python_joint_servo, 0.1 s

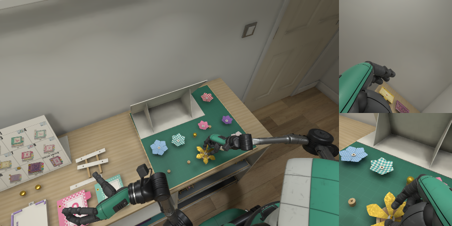R joints 65 45 -71 122 -141 61 -99, 466 10 897, -4 46 -89, 99 10 1, 9, tips 15 29 125, 15 63 125, 6 44 74, -10 40 66, -21 39 60. L joints 40 13 17 136 122 87 -93, 383 527 1248, 73 67 -14, 65 -74 -16, 96, tips 15 12 123, 21 -106 124, 4 -106 125, -13 -107 122, -28 -104 102. Torso joints 231. Base. Camera 141 351 1829, 54 -23 -81, -42 -91 -2
right.servo_j([1.137, 0.779, -1.247, 2.134, -2.453, 1.067, -1.721])
right.gripper.move(0.009)
right.move_thumb(0.015, 0.029, 0.125)
right.move_index(0.015, 0.063, 0.125)
right.move_middle(0.006, 0.044, 0.074)
right.move_ring(-0.010, 0.040, 0.066)
right.move_little(-0.021, 0.039, 0.060)
left.servo_j([0.705, 0.232, 0.301, 2.371, 2.138, 1.519, -1.631])
left.gripper.move(0.096)
left.move_thumb(0.015, 0.012, 0.123)
left.move_index(0.021, -0.106, 0.124)
left.move_middle(0.004, -0.106, 0.125)
left.move_ring(-0.013, -0.107, 0.122)
left.move_little(-0.028, -0.104, 0.102)
torso.move(0.231)
base.move(0.000, 0.000, 0.000)

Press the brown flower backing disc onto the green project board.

right.servo_j([1.119, 0.777, -1.258, 2.123, -2.478, 1.049, -1.718])
right.gripper.move(0.007)
right.move_thumb(0.015, 0.032, 0.125)
right.move_index(0.015, 0.060, 0.125)
right.move_ring(-0.011, 0.040, 0.066)
